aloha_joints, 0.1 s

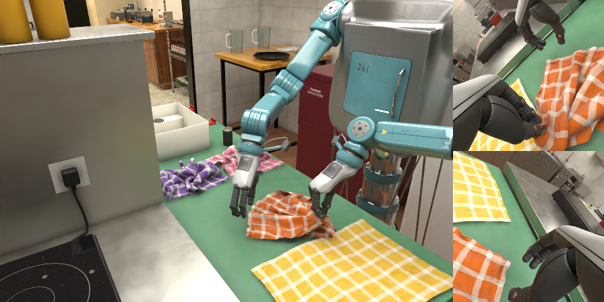R joints 50 0 -48 56 29 -53 6, 584 8 67, 0 0 -100, 84 54 0, 44, tips 15 17 124, 22 76 125, 4 76 126. L joints 55 39 -87 112 17 -74 83, 441 135 71, 1 0 -100, -100 1 -1, 0, tips 14 -38 125, 22 -49 125, 5 -49 125. Torso joints 399. Base. Camera 1006 643 601, -45 -78 -44, -86 51 -3
[0.958, 0.681, -1.514, 1.954, 0.288, -1.292, 1.440, 0.00, 0.014, -0.038, 0.125, 0.022, -0.049, 0.125, 0.005, -0.049, 0.125, 0.871, 0.003, -0.840, 0.973, 0.502, -0.934, 0.110, 0.46, 0.015, 0.017, 0.124, 0.022, 0.076, 0.125, 0.004, 0.076, 0.126, 0.399, 0.000, 0.000, 0.000]

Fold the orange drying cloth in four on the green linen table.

[0.958, 0.681, -1.514, 1.954, 0.289, -1.292, 1.440, 0.00, 0.017, -0.056, 0.118, 0.020, -0.037, 0.121, 0.005, -0.043, 0.122, 0.875, -0.007, -0.846, 0.946, 0.531, -0.914, 0.063, 0.46, 0.015, 0.017, 0.124, 0.022, 0.077, 0.125, 0.004, 0.076, 0.126, 0.399, 0.000, 0.000, 0.000]
